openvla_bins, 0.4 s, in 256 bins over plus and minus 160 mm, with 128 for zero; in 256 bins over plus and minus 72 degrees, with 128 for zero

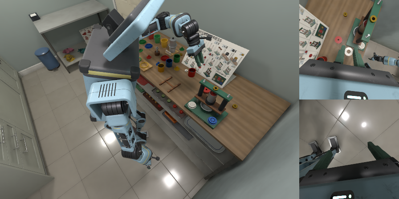R -5 545 1250, 8 59 80, 4 80 -60, 110. L 308 -222 854, 44 77 47, -66 63 -41, 25. Base. Camera 1716, -8 -60 -80

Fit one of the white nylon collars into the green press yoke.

128 128 128 128 128 128 255 137 182 88 129 136 139 51 128 128 128
